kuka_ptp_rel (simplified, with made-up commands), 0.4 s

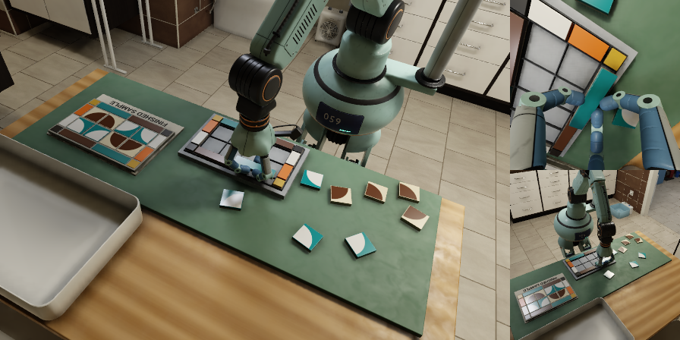R joints 13 32 95 4 49 -16, 479 -110 897, -7 4 -100, 100 -1 -7, 19, tips 0 -24 132, 11 10 130, -10 10 131. Torso joints 260. Base. Camera 1034 91 1516, -65 -23 -72, -42 90 9

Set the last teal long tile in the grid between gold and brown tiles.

PTP_REL {A1 0.11, A2 -0.30, A3 1.92, A4 1.12, A5 -3.03, A6 -0.96}
GRIP(4.7)
